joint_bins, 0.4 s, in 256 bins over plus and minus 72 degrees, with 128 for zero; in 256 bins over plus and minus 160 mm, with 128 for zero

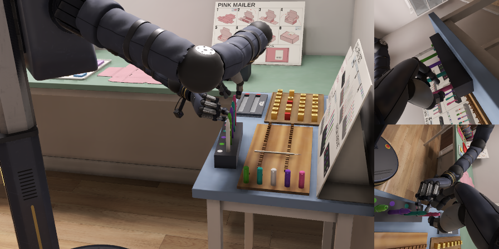R joints 54 60 -60 102 109 -72 -93, 475 -218 157, 28 14 -95, -47 89 0, 20, tips 15 29 125, 24 64 125, 6 65 126, -10 40 66, -21 39 59. L joints 50 17 -91 84 -14 9 -17, 483 -177 72, 71 -65 -26, 68 73 0, 9, tips 15 -30 124, 15 -63 125, 6 -44 70, -10 -41 63, -21 -39 57. Torso joints 740. Base. Camera -205 -1308 615, 40 83 -39, 89 -45 -5

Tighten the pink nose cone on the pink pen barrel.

150 96 114 93 128 75 81 54 128 128 128 128 128 128 128 128 128 128 128 128 128 128 128 128 128 128 127 128 129 128 22 128 128 129 128 128 128 128 128 129 128 128 130 128 128 129 128 128 128 128
